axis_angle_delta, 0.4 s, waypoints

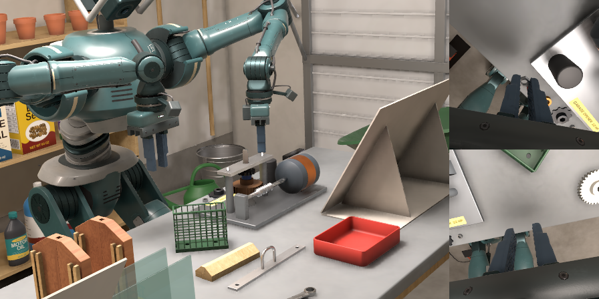R 396 -228 162, 1 0 -100, -1 -100 0, 24. L 368 192 87, 0 0 -100, 58 -81 0, 12. Base. Camera 1488 -1331 625, -61 74 -27, 78 62 -6

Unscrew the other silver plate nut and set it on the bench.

right position: 0.0 0.0 0.0
left position: -1.3 1.7 -5.8; rotation: 0.08 0.00 -1.00 6.8; gripper: 0.0
base: 0.0 0.0 0.0
